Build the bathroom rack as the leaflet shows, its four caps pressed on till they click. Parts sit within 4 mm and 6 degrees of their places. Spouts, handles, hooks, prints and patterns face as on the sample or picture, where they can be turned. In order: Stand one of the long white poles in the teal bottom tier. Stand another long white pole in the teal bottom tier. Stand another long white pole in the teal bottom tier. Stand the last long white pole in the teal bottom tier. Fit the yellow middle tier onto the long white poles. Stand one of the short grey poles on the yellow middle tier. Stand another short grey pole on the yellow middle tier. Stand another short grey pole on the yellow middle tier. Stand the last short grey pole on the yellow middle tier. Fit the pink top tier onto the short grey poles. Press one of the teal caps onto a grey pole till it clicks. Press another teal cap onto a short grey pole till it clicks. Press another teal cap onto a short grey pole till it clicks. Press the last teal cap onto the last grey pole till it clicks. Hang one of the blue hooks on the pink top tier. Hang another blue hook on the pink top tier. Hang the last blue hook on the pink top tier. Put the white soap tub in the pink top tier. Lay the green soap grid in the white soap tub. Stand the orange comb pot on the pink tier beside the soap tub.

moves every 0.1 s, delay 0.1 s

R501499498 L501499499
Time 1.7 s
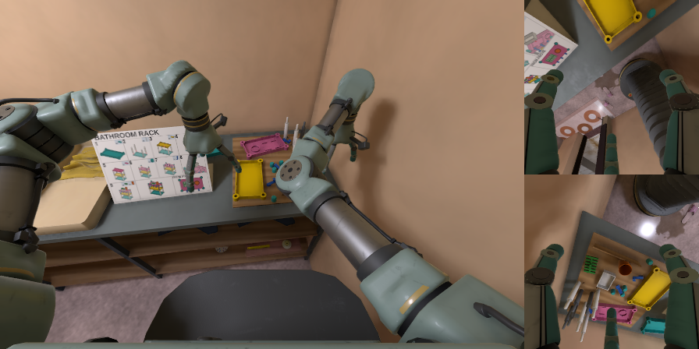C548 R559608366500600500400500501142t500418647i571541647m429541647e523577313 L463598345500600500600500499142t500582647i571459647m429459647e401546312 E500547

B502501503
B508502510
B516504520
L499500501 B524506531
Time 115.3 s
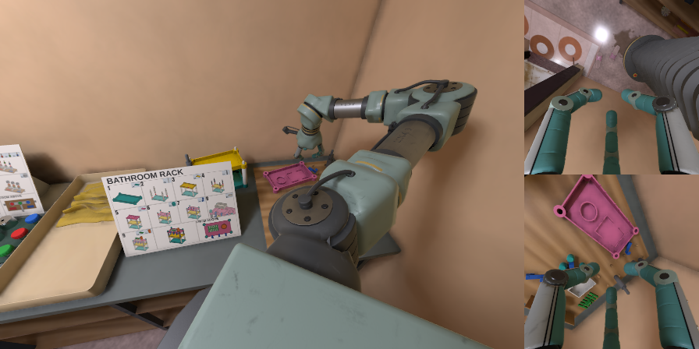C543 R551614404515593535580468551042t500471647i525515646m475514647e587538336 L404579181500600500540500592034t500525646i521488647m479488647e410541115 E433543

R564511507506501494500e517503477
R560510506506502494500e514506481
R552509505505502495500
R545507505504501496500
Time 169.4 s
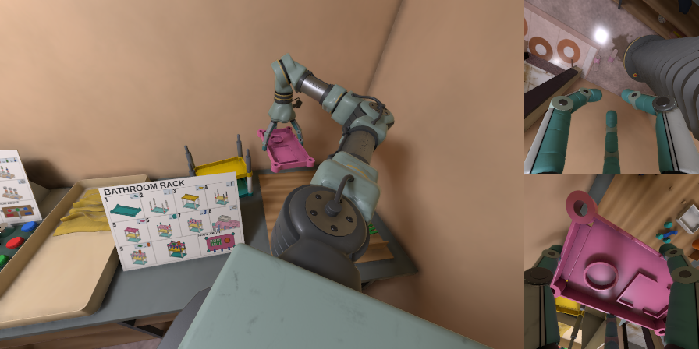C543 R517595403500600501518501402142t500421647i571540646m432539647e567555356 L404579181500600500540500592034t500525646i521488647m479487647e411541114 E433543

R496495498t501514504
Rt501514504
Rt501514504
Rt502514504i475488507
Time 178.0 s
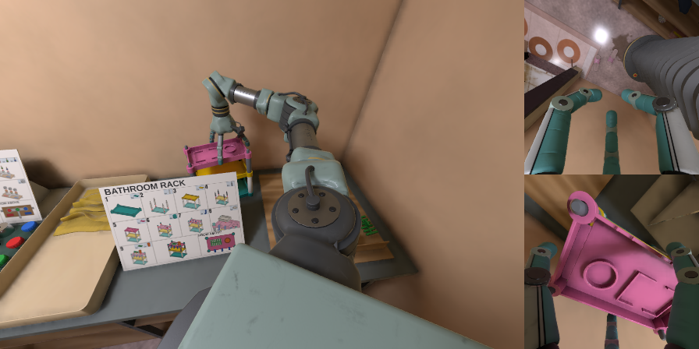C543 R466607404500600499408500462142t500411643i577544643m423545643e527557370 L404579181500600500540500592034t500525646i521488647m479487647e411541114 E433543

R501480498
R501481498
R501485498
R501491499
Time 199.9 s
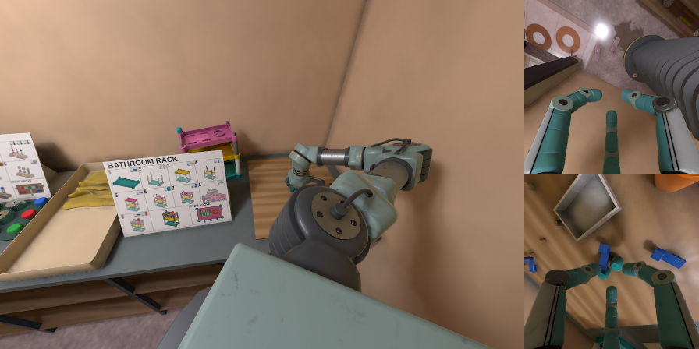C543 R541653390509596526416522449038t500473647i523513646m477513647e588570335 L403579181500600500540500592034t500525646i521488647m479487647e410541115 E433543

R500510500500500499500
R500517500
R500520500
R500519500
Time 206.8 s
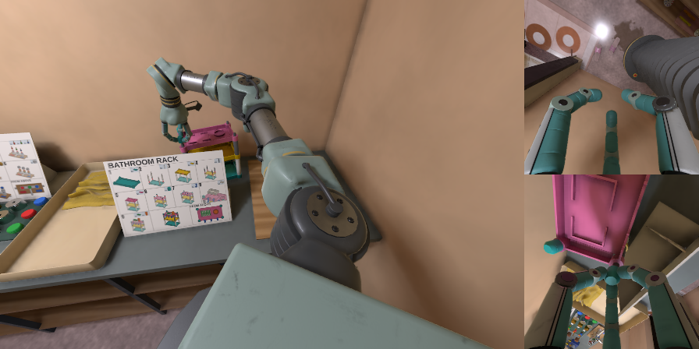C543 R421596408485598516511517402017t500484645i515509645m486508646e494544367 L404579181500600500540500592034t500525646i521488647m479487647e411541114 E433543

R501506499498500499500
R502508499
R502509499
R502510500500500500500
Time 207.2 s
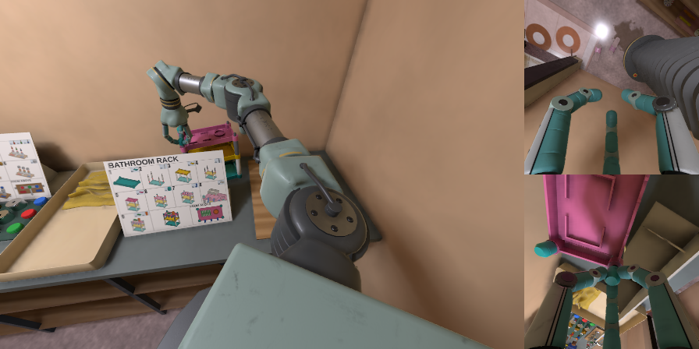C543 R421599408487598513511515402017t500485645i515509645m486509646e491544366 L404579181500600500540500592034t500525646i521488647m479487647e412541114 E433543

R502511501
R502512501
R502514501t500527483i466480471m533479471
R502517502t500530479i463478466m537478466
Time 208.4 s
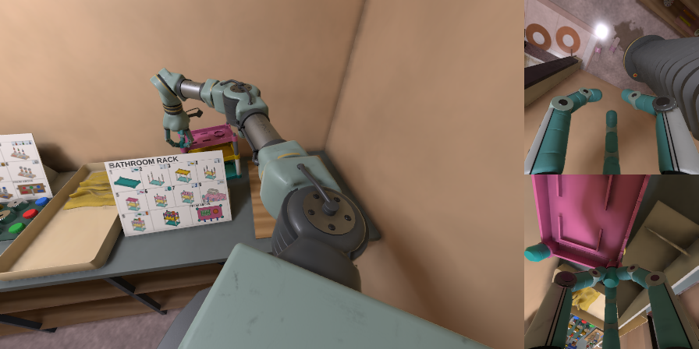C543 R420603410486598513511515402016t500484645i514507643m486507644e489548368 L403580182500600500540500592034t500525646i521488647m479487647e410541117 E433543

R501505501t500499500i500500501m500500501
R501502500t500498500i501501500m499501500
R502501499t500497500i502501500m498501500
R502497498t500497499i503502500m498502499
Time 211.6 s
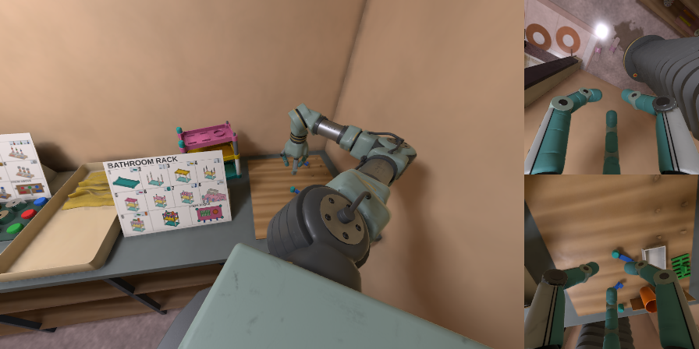C543 R536631400502599512582505443044t500470647i526515647m474515646e582572341 L403579181500600500540500592034t500525646i521488647m479487647e410541115 E433543

R508551498501491497500e499509498
R505542498501493498500e496509501
R501530499501495499500e495511501
R501521499e496510500
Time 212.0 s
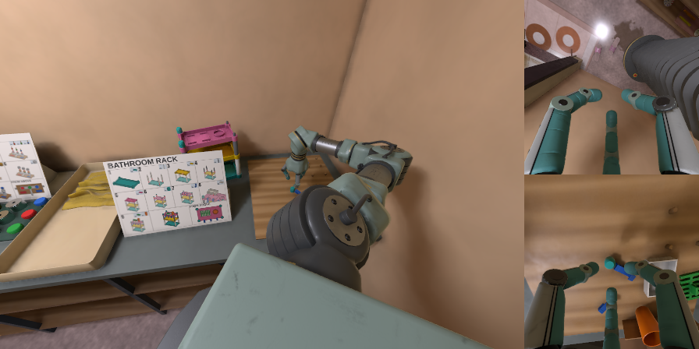C543 R539649400505599513588502453044t500470647i526515647m474515646e582577340 L403579181500600500540500592034t500525646i521488647m479487647e410541115 E433543

R500511499
R501505499
hold
hold
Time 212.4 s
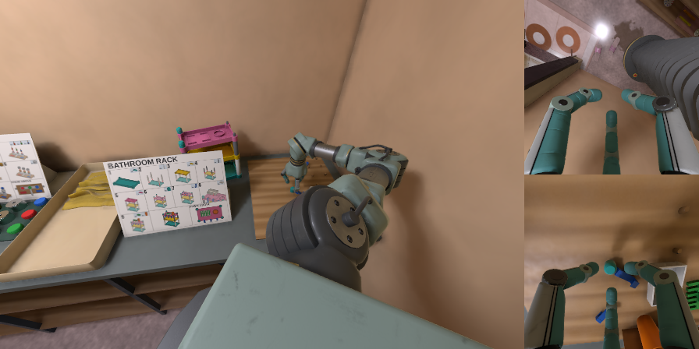C543 R539654400504599514589502454044t500470647i526515647m474515646e581579340 L403579181500600500540500592034t500525646i521488647m479487647e410541115 E433543

hold
R500503498500501500500
R499508498
R500514499
R500516500500500500500
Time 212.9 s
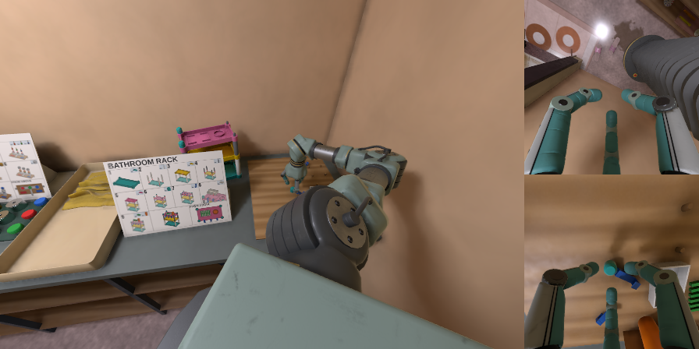C543 R539656400505599513588502453044t500470647i526515647m474515646e581580340 L403580181500600500540500592034t500525646i521488647m479487647e410541115 E433543

R501516499
R500512499
R500507499
hold
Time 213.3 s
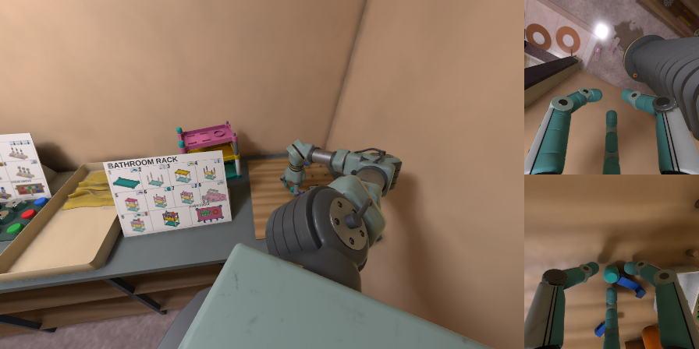C543 R539662400505599513588502453044t500470647i526515647m474515646e579582340 L403579181500600500540500592034t500525646i521488647m479487647e410541115 E433543

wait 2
Rt500504500i496498500m503498500
Rt500505500i495497500m504498500
Rt500505500m504498500
Rt500505500i495497500m504498500
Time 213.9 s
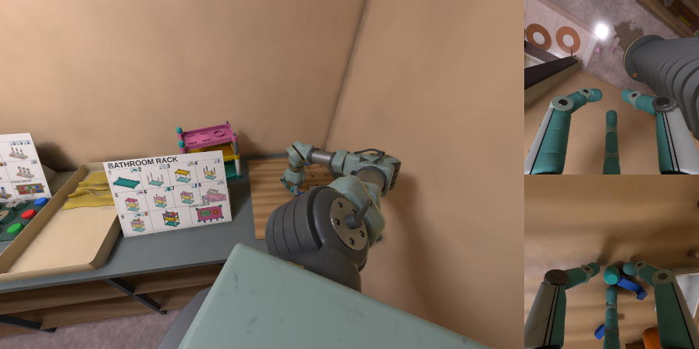C543 R539662400505599513588502453038t500473647i524513647m476514646e579583340 L403580181500600500540500592034t500525646i521488647m479487647e410541115 E433543

Rt500505500i495497500m504498500
Rt500505500i495497500m504498500
Rt500505500i495497500m504498500
Rt500505500i495497500m504498500
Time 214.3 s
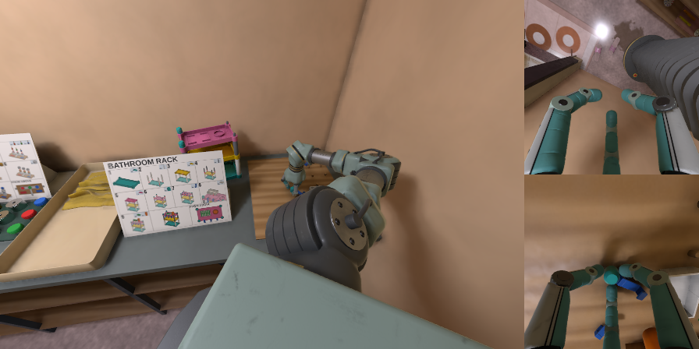C543 R539662400505599513588502453027t500479647i518510647m480512646e579583340 L403579181500600500540500592034t500525646i521488647m479487647e410541115 E433543

Rt500505500i495497500m504497500
Rt500500499i499500499m504497500
Rt500503499i495497498m503498499
Rt500509496i489493494m508495495
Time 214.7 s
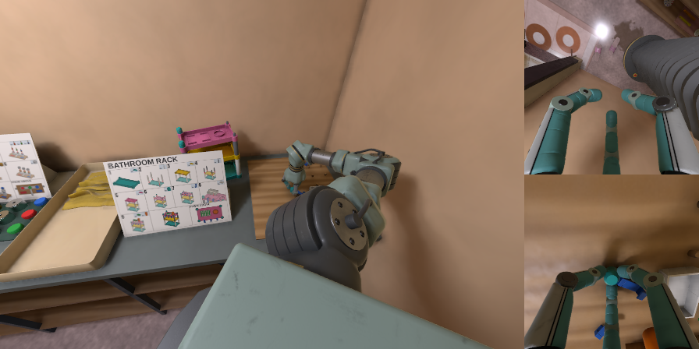C543 R539662400505599513588502453021t500482647i515509648m483510647e579583340 L403580181500600500540500592034t500525646i521488647m479487647e410541115 E433543

Rt500512496i486492493m511494494
Rt500511495i487492493
R501497499
R501491499e501499500
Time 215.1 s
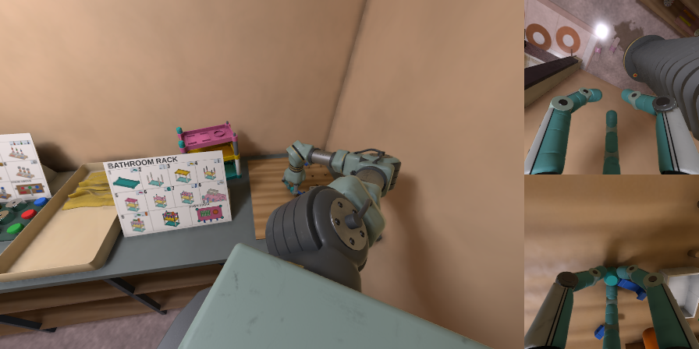C543 R539662400505599513588502453019t500483647i514509647m484509646e579583340 L403579181500600500540500592034t500525646i521488647m479487647e410541115 E433543

R500483499500499500500t500509496i488491493e503495500
R495471501500497500500e502489503
R489460503500494500500
R479450508500491500500
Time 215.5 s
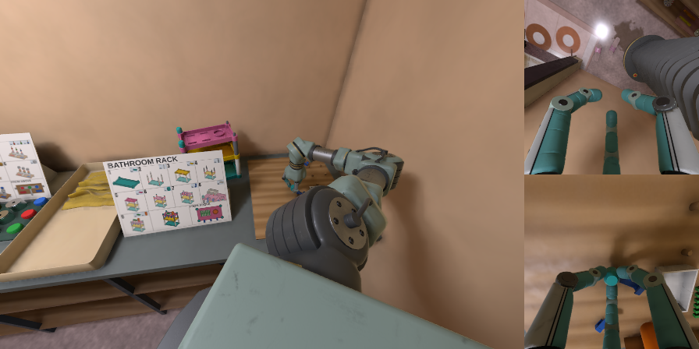C543 R538657400505599513589502454019t500483647i514509647m484510646e580581340 L403579181500600500540500592034t500525646i521488647m479487647e410541115 E433543

R471447511500489500500e488473520
R463446514500489500500e480475525
R459448515500489500500e475475527
R457450516500488500500e471474528
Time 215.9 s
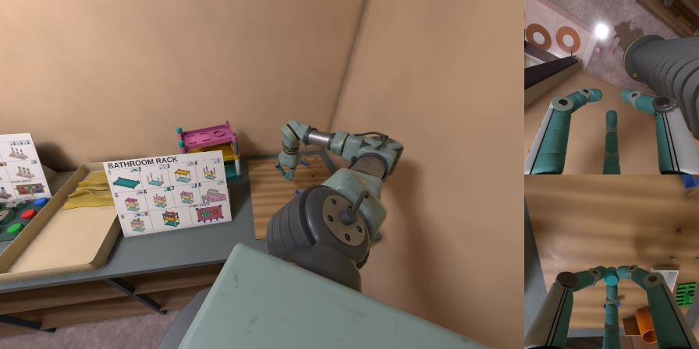C543 R529640404503599514594502465019t500483647i514509647m484510646e577572346 L403579181500600500540500592034t500525646i521488647m479487647e410541115 E433543

R456452517500488500500e467475528
R454452518500488500500e463478527
R453453518500489500500
R452454518500489500500
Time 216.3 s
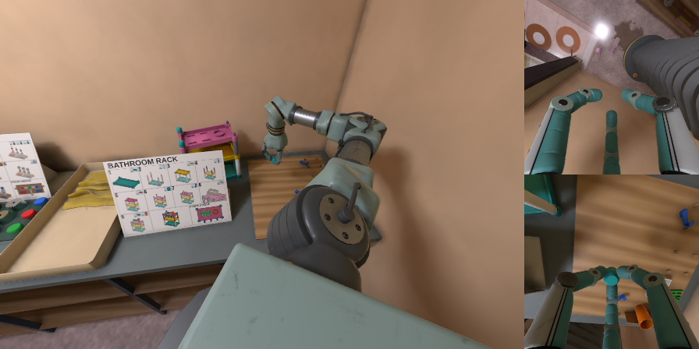C543 R513623410501599514598502479019t500483647i514509647m484510646e566563356 L404579181500600500540500592034t500525646i521488647m479487647e410541115 E433543

R453456518500489500500
R452456519500489500500
R452457519500489500500
R452458518500489500500
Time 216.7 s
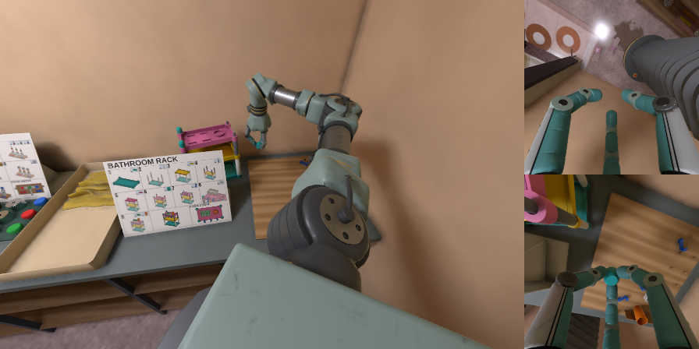C543 R496607418499599513600502493019t500483647i514509647m484510646e551554364 L404579181500600500540500592034t500525646i521488647m479487647e411541114 E433543

R454462517501489500500
R459467515501490500500
R465475513501492500500
R474486509500494500500
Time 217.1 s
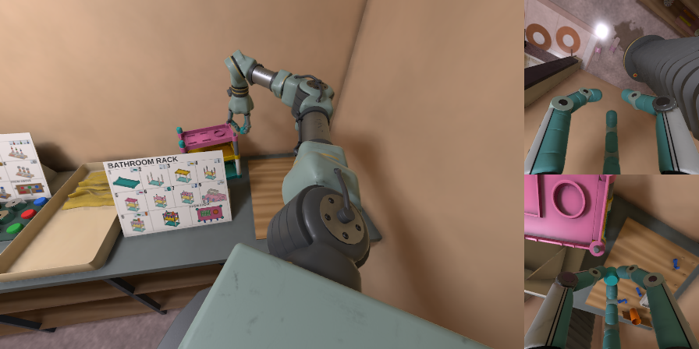C543 R480594424497599513600502506019t500483647i514509647m484510646e532546369 L404579181500600500540500592034t500525646i521488647m479487647e411541114 E433543

R482496507501496500500
R491505503
R497510501
R501509499
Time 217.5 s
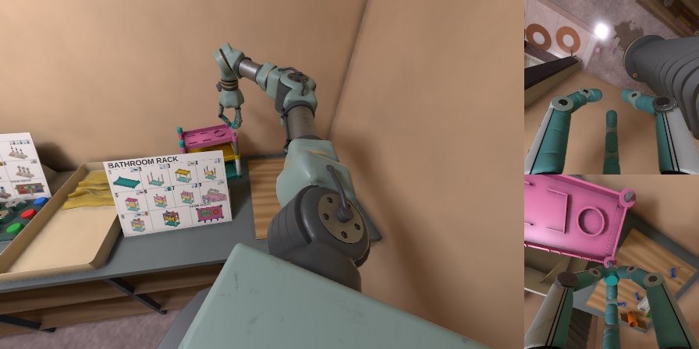C543 R472592428497599513599501512019t500483647i514509647m484510646e522543370 L404579181500600500540500592034t500525646i521488647m479487647e411541114 E433543

R501506499
R501502498
hold
R501499498i489490493
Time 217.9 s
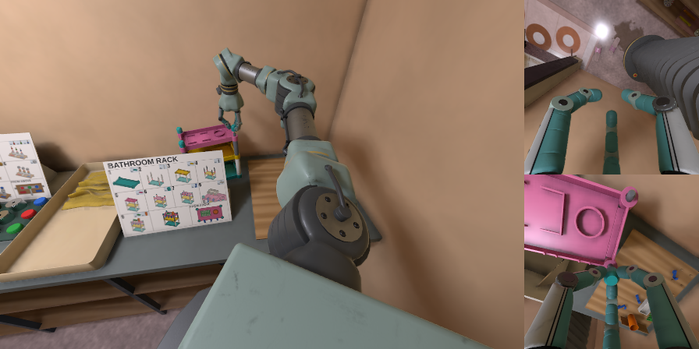C543 R471595428497599513599502512019t500483647i514509647m484510646e522544370 L404579181500600500540500592034t500525646i521488647m479487647e411541114 E433543

hold
hold
hold
hold
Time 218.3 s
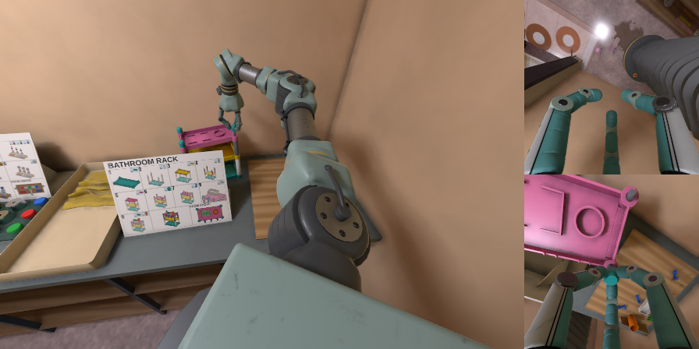C543 R471595428497599513599502512019t500483647i515508647m485510646e523544370 L404579181500600500540500592034t500525646i521488647m479487647e411541114 E433543

hold
hold
R501498498
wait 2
R501501499499500502500t500517491i480487487m519489488
R501504499498500503500t500526484i469481476m529483478
R501508500498500503500t500529482i466479472m532481474
R501508499t500528482
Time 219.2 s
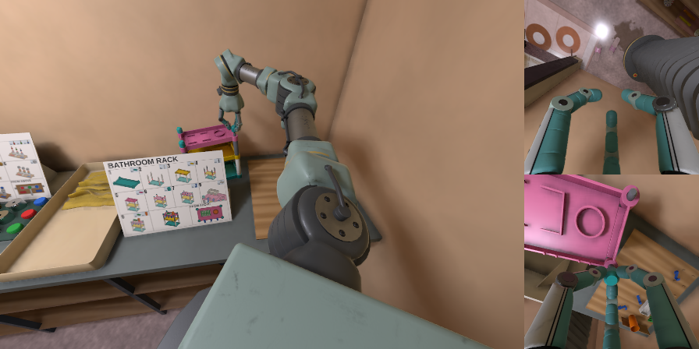C543 R472596428495599512599503512017t500484646i514508647m485509645e523545370 L404579181500600500540500592034t500525646i521488647m479487647e411541114 E433543

R501509499i466479472m531480475
R501509499
R501510500
R502511500
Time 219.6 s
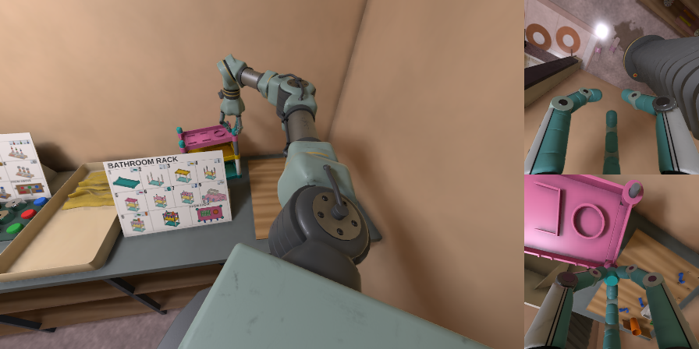C543 R471600428494599511599505512017t500484646i514508646m486509645e523546370 L404579181500600500540500592034t500525646i521488647m479487647e411541114 E433543

R502511501
R503513501t500529480i465478469m533479472
R503516502t500533477i461477464m536477468
R504519503t500535474i458476457m539476463
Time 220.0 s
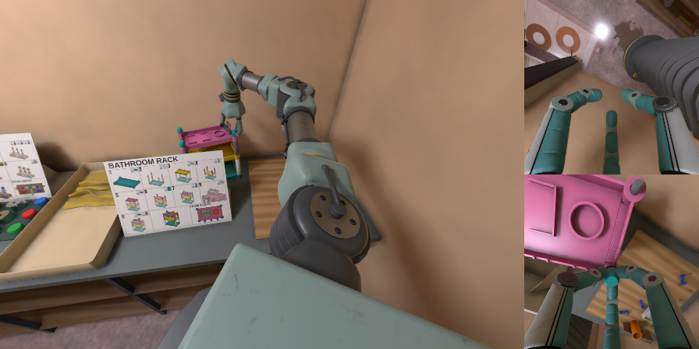C543 R471602429493599512599505512016t500484646i514507646m486509644e523547371 L404580181500600500540500592034t500525646i521488647m479487647e411541115 E433543

R504519504t500536473i456476455m539476461
hold
Rt500536473
hold
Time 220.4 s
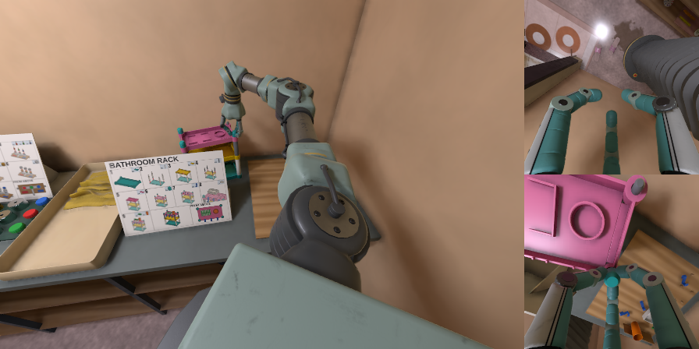C543 R471603430492599512599506512016t500485645i515507646m487510643e522548372 L403580182500600500540499592034t500525646i521488647m479487647e410541117 E433543

hold
R503512503t500529481i463480469m532480474
R502508501t500511495i485492493m513492494
R502505500t500499500i500500501m500500501
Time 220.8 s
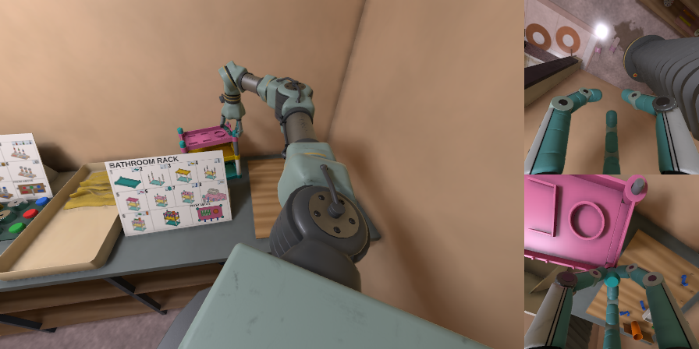C543 R471603430493599512599506512016t500485645i515507646m487510644e522548372 L403580182500600500540500592034t500525646i521488647m479487647e410541117 E433543

R502502499t500498500i501501500m499501500
R502500498t500497500i502501500m498501500
R501496497t500497500i502502499m497501500
R501489497t500492500i507505499m492503501
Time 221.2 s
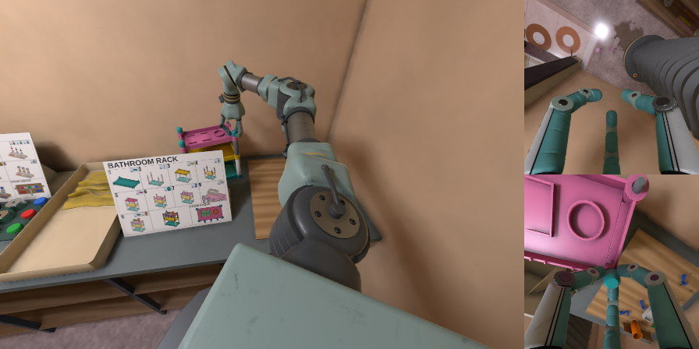C543 R471603428494599511599505512022t500481645i517508647m485512644e524548370 L404579181500600500540500592034t500525646i521488647m479487647e411541114 E433543

R501483496t500493501m490503502e498491499
R499476492i505504500m494502502
R496472486i502502501m498500502
R490474472
